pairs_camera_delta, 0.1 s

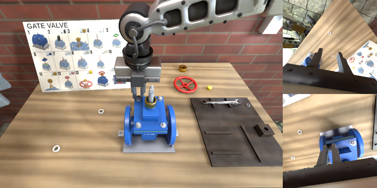R -9 1 419, -1 66 75, 100 1 0, 12. L -284 -4 273, 0 66 75, -50 -65 57, 43. Base. Head 0 49. Camera 476, 0 -66 -75

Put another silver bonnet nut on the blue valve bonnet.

R: position x=+2 y=+0 z=+0 rotation rx=+0.0 ry=+14.2 rz=+16.1 grip=-5 | L: position x=+0 y=+0 z=+0
